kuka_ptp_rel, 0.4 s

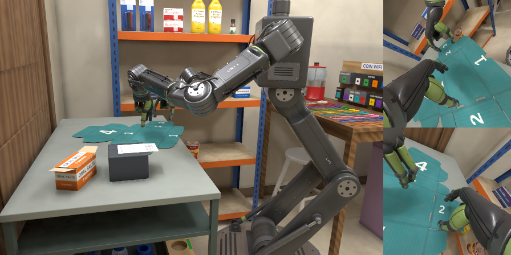R joints 34 31 -51 112 10 -86 70, 495 -126 58, 10 9 -99, 97 -24 7, 63, tips 15 12 125, 24 84 126, 6 95 126, -9 40 66, -21 39 60. L joints 51 20 -47 76 73 -75 -53, 532 47 73, 8 0 -100, -4 100 0, 88, tips 15 5 124, 24 -99 126, 6 -98 125, -10 -40 66, -21 -40 59. Torso joints 421. Base. Camera 215 1235 372, 10 -96 -26, -99 -11 2

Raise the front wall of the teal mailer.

R: PTP_REL {A1 -13.31, A2 5.91, A3 -8.07, A4 14.79, A5 -23.29, A6 14.04, A7 7.31}
R: GRIP(47.9)
R: SET_thumb({thumb_x 0.0, thumb_y 0.9, thumb_z 0.0})
R: SET_index({index_x 0.0, index_y -2.4, index_z 0.1})
R: SET_middle({middle_x 0.0, middle_y -11.9, middle_z 0.1})
R: SET_ring({ring_x -1.0, ring_y 0.0, ring_z 0.0})
L: PTP_REL {A1 -0.71, A2 -0.21, A3 -0.14, A4 -1.20, A5 -0.15, A6 0.92, A7 -1.31}
L: GRIP(88.1)
SET_torso({t1 1.0})
